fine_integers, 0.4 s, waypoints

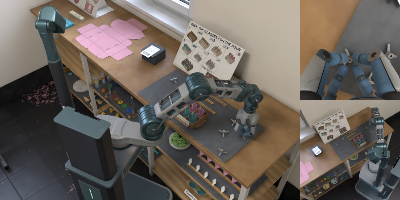R 399 -534 52, 0 1 -100, 59 80 1, 20, tips 0 -20 158, 20 0 158, 0 20 158, -20 0 158. Base. Camera -783 -666 1385, 62 35 -70, 46 -89 -4
39860,-53412,5168,9838,29834,93,2038,0,-1968,15765,1954,0,15772,0,1970,15772,-1981,0,15776,0,0,0

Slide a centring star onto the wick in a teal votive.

39835,-53467,3438,9818,29801,-4,2201,0,-2004,15766,2018,0,15773,0,2035,15773,-2044,0,15776,1,2,-3
